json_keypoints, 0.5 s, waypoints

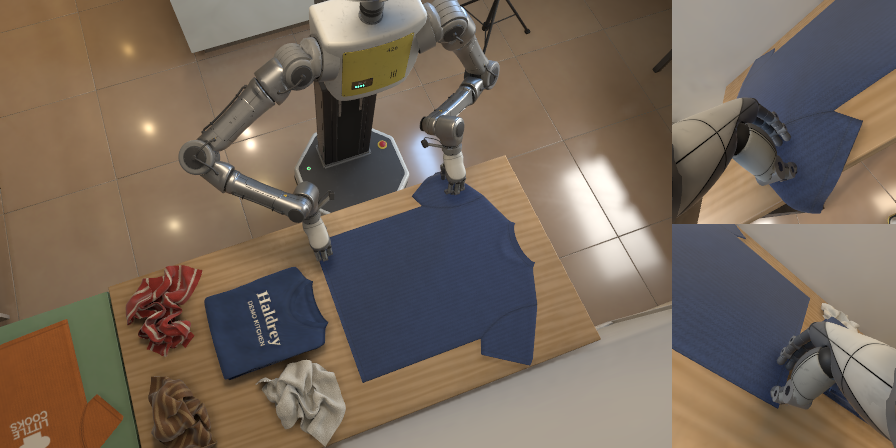R 488 -307 841, 0 0 -100, 100 -1 0, 35, tips 14 25 134, 25 77 136, 6 77 135, -11 77 131. L 417 185 840, 0 1 -100, -100 1 0, 35, tips 14 -25 134, 25 -77 135, 6 -77 135, -11 -77 131. Base. Camera 959 -435 2459, -31 11 -94, 34 94 0
{"right": {"points": [487.1, -307.1, 960.7, 460.0, -307.0, 840.6, 515.3, -307.5, 840.8], "thumb": [14.4, 25.3, 134.0], "index": [24.8, 76.7, 135.6], "middle": [6.4, 76.9, 135.2], "ring": [-11.2, 77.0, 131.4]}, "left": {"points": [417.5, 184.0, 960.4, 389.5, 184.9, 840.5, 444.9, 184.4, 840.4], "thumb": [14.4, -25.3, 134.0], "index": [24.8, -76.6, 135.1], "middle": [6.4, -77.2, 135.2], "ring": [-11.2, -77.0, 131.3]}, "base": [0.0, 0.0, 0.000]}

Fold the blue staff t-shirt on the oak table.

{"right": {"points": [486.9, -306.9, 943.8, 459.9, -306.8, 823.7, 515.2, -307.2, 824.0], "thumb": [14.1, 25.1, 134.0], "index": [24.7, 76.1, 135.6], "middle": [6.4, 76.5, 135.3]}, "left": {"points": [418.2, 184.4, 943.3, 389.9, 185.1, 823.4, 445.4, 184.5, 823.2], "thumb": [14.1, -25.1, 134.0], "index": [24.7, -77.0, 135.3], "middle": [6.8, -77.0, 135.3]}, "base": [0.1, 0.1, 0.000]}
